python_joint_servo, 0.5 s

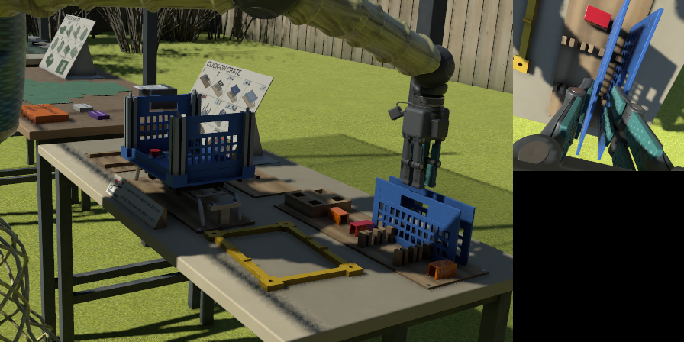R joints 97 48 62 67 -77 -71 -77, 890 -495 168, 0 -1 -100, 100 6 0, 24. Torso joints 718. Base. Camera -112 -1554 562, 48 83 -27, 87 -49 5
arm.servo_j([1.687, 0.834, 1.079, 1.176, -1.340, -1.235, -1.347])
arm.gripper.move(0.024)
torso.move(0.718)
base.move(0.000, 0.000, 0.000)

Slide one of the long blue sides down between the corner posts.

arm.servo_j([1.653, 0.822, 1.060, 1.163, -1.335, -1.188, -1.349])
